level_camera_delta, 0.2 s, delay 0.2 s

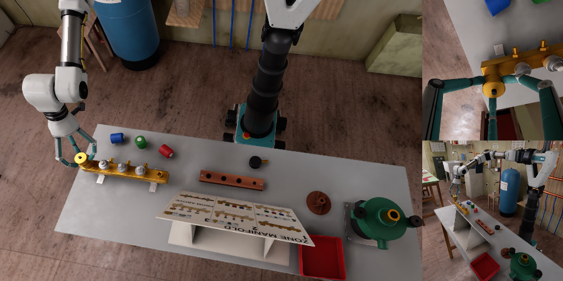R -454 828 350, -5 97 -26, 60 -18 -78, 37, tips 0 -22 198, 21 13 199, -23 13 199. Base. Camera 947, -1 89 45, 100 2 0

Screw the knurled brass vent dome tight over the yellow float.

R501505500500500500485t500504500i493497499m506497499 B500500500
